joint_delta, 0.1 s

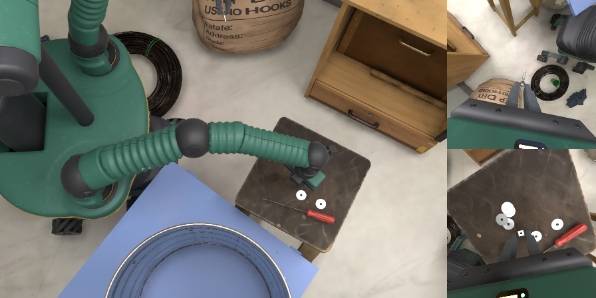R joints -13 64 -27 53 26 68 127, 648 -181 618, 0 0 -100, 69 -73 0, 23. L joints 30 15 14 102 -4 63 -101, 445 326 775, 0 0 -100, -100 -7 0, 13. Torso joints 356. Base. Camera 403 -496 2012, 2 29 -96, 100 -5 0

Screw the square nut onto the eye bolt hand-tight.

R499514503499503487502500 L500500500500500500500487 B500500500
